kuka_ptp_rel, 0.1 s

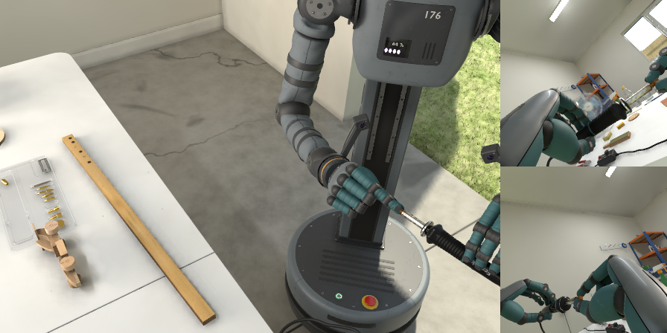R joints 4 10 -20 109 1 7 62, 498 -14 214, 61 79 0, 56 -43 71, 0, tips 15 37 125, 16 55 126, 7 44 64, -9 41 57, -21 41 52. L joints 58 56 -67 104 151 10 -83, 576 96 219, 69 -44 -57, -45 37 -82, 15, tips 15 -30 124, 21 -61 125, 4 -60 125, -13 -59 121, -28 -57 109. Torso joints 635. Camera 1064 -104 771, -73 -17 -67, -22 98 0

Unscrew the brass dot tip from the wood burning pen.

R: PTP_REL {A1 2.04, A2 2.14, A3 -0.86, A4 -3.40, A5 -2.20, A6 6.47, A7 -2.14}
R: GRIP(0.6)
R: SET_middle({middle_x 0.0, middle_y 1.1, middle_z -1.5})
R: SET_ring({ring_x -0.9, ring_y 0.7, ring_z -0.7})
L: GRIP(0.8)
